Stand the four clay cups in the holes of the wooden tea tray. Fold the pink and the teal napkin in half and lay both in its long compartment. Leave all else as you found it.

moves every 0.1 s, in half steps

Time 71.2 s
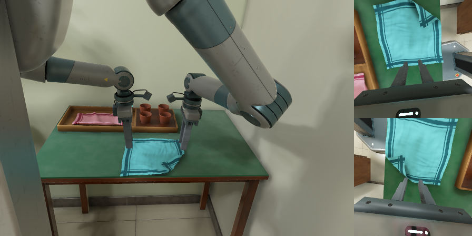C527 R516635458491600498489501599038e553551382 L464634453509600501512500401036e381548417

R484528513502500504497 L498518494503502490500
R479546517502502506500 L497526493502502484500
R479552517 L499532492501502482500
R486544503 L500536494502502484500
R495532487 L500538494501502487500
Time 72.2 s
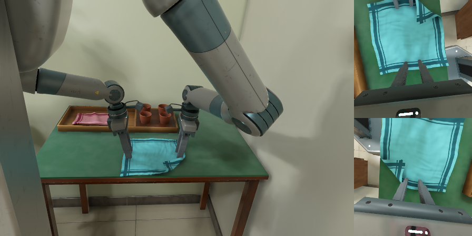C527 R513646457488599499490500599035e548556380 L464645451522598502510500400036e377554413

hold
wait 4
L500498496
hold
hold
L499500498
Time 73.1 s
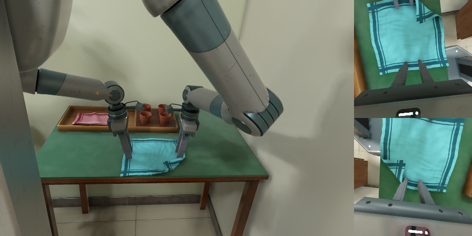C527 R513646457488599499490500599035e549556380 L464646451522598502510500400036e377554413

R497498499501500497500 L499504498
R497500499 L499506498
R497502497 L499506498
R497504497 L499506498
R498506496 L499506498
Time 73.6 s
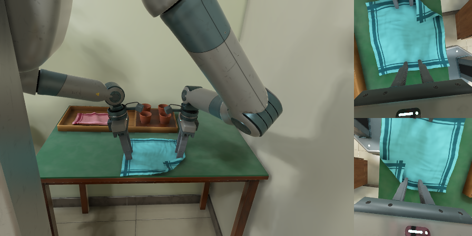C527 R513647457489599499490500599035e548556380 L464647451522598502510500400036e378554412

R499506498 L501508497
R499506498 L499506498
hold
hold
hold
R497506499500500500500
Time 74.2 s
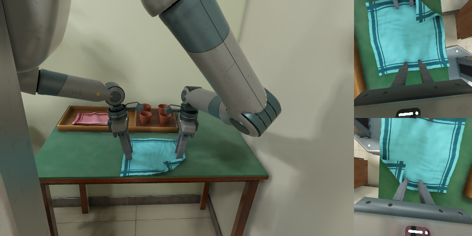C527 R513647457489599499490500599035e548557380 L464647451521598502510500400036e378554412

R499506498500500500494 L499506498500498500495
hold
R501504497500500500494 L497504499500500500493
hold
R498504496500500500493 L499506498500500500494
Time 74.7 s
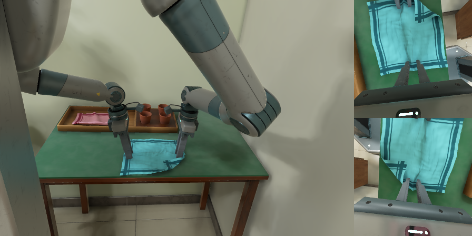C527 R513647457489599499490500599017e548557380 L464647451521598502510500400019e379554412

L497506499
R500504496500500500494 L497506497502500499493
R498506496
R498506496500500500496 L497506499500500500496
hold
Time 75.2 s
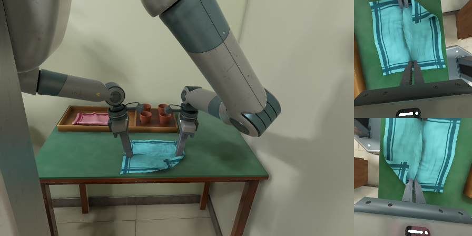C527 R513647457489599499490500599005e548557380 L464647451521598502510500401007e378554412

R498504496498500501495 L497506499500500500495
hold
hold
hold
R498488496 L497488499
R498466496 L497468499499500503500
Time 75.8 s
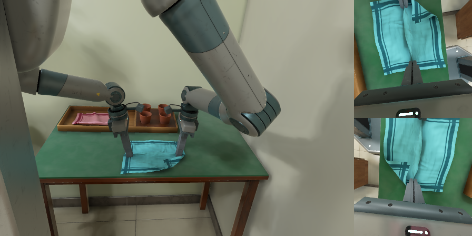C527 R513647457489599498490501599002e548557381 L464647451521598502510500401002e378554412

R498432496 L497434499500500504500
R498402496 L497404497500500506500
R498384496 L497384497500500506500
R498376496 L496376495499500507500
R497372499501500502500 L496374500497500508500
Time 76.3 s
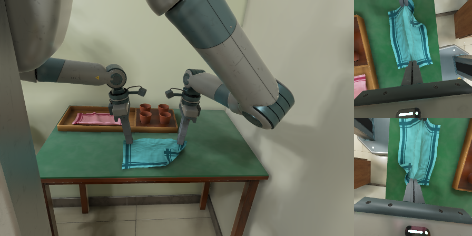C527 R513629457489599499490500600002e555550380 L464629452518598503510501401002e374548419

R495374504 L491374504499500509500
R482380520503500501500 L478380520501500508500e491450541
R465392540505500502500 L460394540506498508500
R440422566509500501500 L439424566507498508500
R424452588512500502500 L424454588510498504500
